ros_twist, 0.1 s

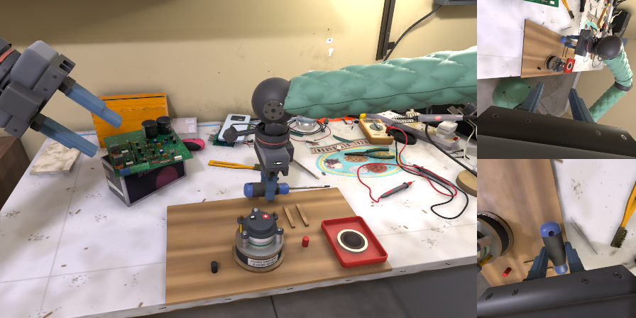R 783 -280 808, 0 1 -100, 93 -37 -1, 32. L 775 28 1041, -25 -66 -71, -25 -66 71, 50. Camera 342 65 1261, 71 -43 -56, -52 -86 1

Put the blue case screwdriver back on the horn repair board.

right_twist: {linear: {x: 0.001, y: 0.002, z: -0.062}, angular: {x: 0.00, y: 0.00, z: 0.01}}
right_gripper: {position: 0.023}
left_twist: {linear: {x: 0.001, y: 0.007, z: 0.001}, angular: {x: 0.00, y: 0.00, z: 0.01}}
left_gripper: {position: 0.050}
